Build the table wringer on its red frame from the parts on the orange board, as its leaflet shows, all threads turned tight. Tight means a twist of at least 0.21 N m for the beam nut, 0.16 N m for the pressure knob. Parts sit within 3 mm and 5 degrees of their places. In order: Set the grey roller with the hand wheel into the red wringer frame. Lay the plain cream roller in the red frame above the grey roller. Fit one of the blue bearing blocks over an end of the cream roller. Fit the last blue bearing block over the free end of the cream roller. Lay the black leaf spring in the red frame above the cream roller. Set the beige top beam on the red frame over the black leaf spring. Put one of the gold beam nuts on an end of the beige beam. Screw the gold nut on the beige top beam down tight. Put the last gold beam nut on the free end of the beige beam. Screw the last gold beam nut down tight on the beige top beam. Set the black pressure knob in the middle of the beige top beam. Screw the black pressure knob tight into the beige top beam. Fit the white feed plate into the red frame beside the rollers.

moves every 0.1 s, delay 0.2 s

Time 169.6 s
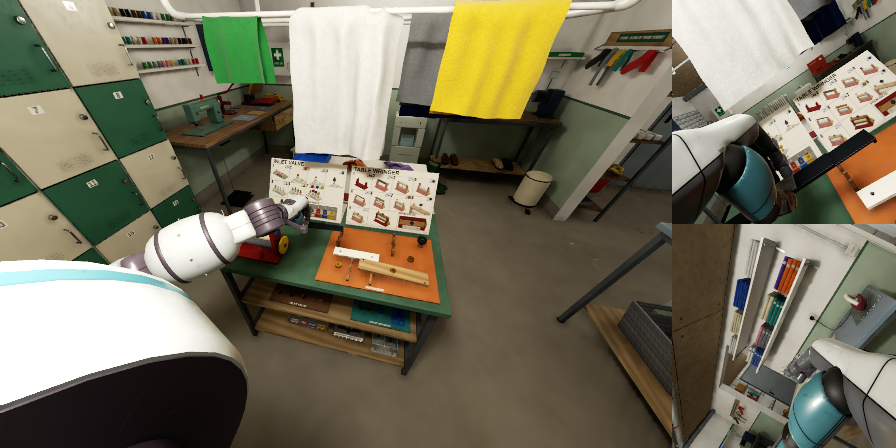C539 R661587208524485596597497475119t521486652i530630654m506630655e532632104 L469628408510592537478539410017t521461653i530424655m506424654e361604305 E537539

L450494520499500501500e485489481
L450495520497499501500e486484487
L450496521495499501500
L451499521492500502500
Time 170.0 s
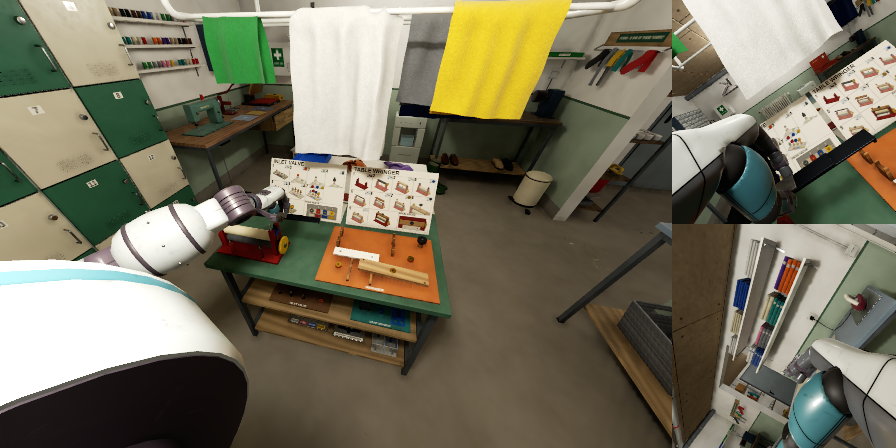C539 R661587208524485596597497475119t521486652i530630654m506630655e532632104 L448626417509593537478538410017t521461653i530424655m506424654e354598296 E537539

L451500522489500503500
L451502522488500504500
L452506522487500504500e496472515
L454513521487499503500e499474518
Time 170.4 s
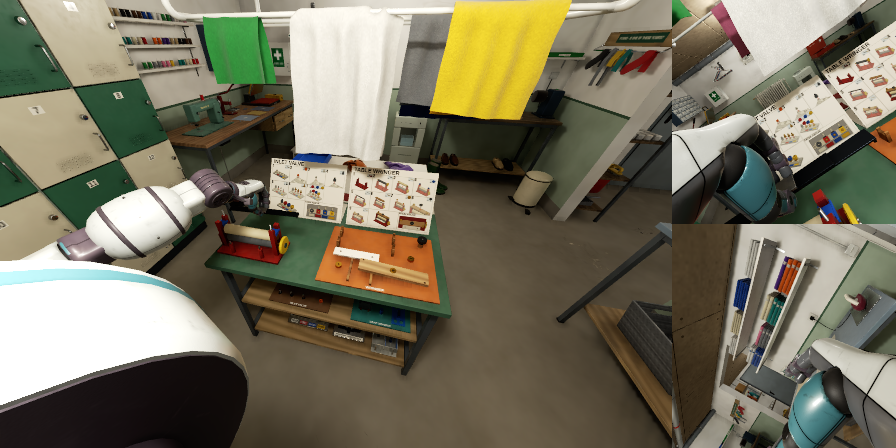C539 R661587209524485596597497475119t521486652i530630654m506630655e532632104 L428626426506597524477525406017t521461653i530424655m506424654e349589296 E537539

L458517520487499503500
L470521514489500503500
L483520509492500503500
L493513503
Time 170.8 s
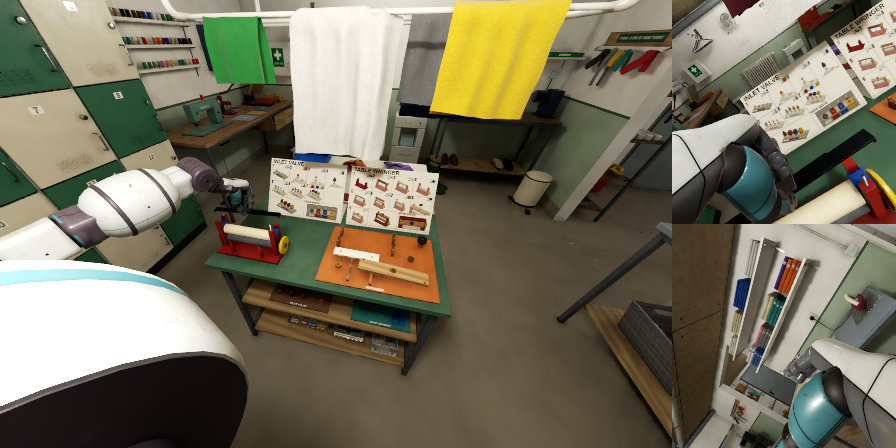C539 R661587208524485596597497475119t521486652i530630654m506630655e532632104 L409633433502600506476506403017t521461653i530424655m506424654e348578302 E537539

L499503500499500501500
hold
L500498499
L500501500
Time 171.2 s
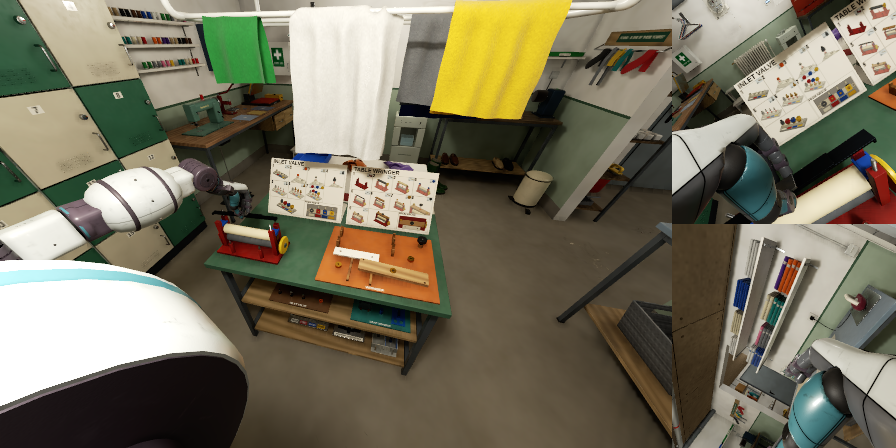C539 R661587208525485596597497475119t521486652i530630654m506630655e532632104 L406638434500600500476500403017t521461653i530424655m506424654e349575306 E537539

L500507500500501501500
L501514500500502502500
L501519500501502502500
L501519500501501502500e501498503
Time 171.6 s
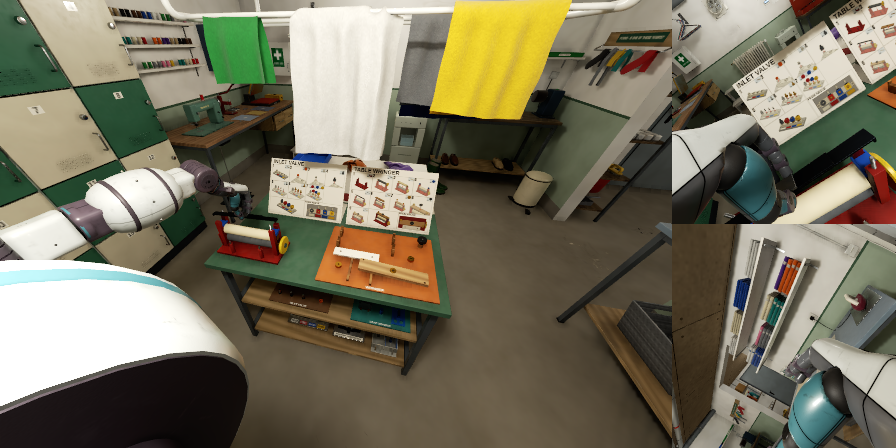C539 R661587208525485596597497475119t521486652i530630654m506630655e532632104 L406640435499600500475500403017t521461653i530424655m506424654e350575307 E537539

L500518499e500496502
L500515499
L501510499
L501505500
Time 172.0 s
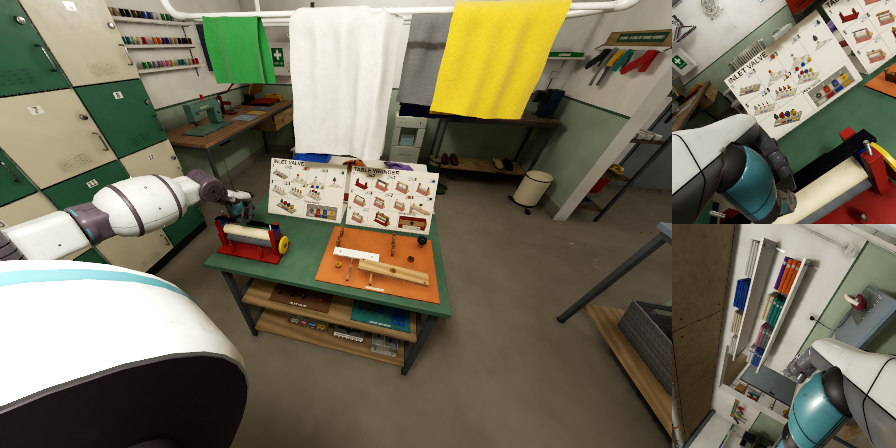C539 R661587208525485596597497475119t521486652i530630654m506630655e532632104 L406649434497600501474500404017t521461653i530424655m506424654e350573308 E537539

L500502500
L498502500
L499501500t502482495m500507497
L500502500500501500500
